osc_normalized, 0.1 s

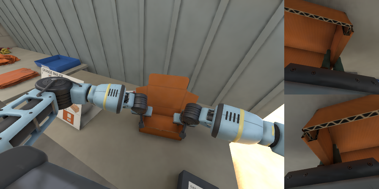R 579 -104 22, 38 2 -93, -6 100 -1, 9. L 564 125 43, 40 3 -92, -6 100 0, 9. Base. Camera 195 24 535, 74 22 -64, 28 -96 0

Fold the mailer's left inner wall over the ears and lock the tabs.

[0.000, 0.000, 0.000, 0.000, 0.000, 0.000, 1.00, 0.001, -0.001, -0.030, 0.002, -0.004, -0.004, 0.86, 0.000, 0.000, 0.000]
